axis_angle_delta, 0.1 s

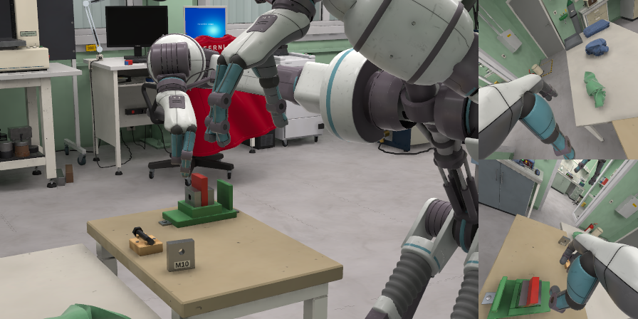R 593 -312 127, 0 0 -100, 67 74 0, 36, tips 23 19 142, 23 98 143, 8 54 93. L 860 109 319, 0 0 -100, -100 0 0, 119, tips 22 14 152, 30 -130 154, 6 -130 154. Camera 1656 807 524, -72 -65 -24, -67 74 0

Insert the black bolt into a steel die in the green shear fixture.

right position: 2.4 0.4 -0.2; rotation: -0.01 -0.05 -1.00 9.5; gripper: 3.7; thumb: 0.0 0.0 0.0; index: 0.0 0.0 0.0; middle: 0.0 0.0 0.0
left position: 0.0 0.0 0.0
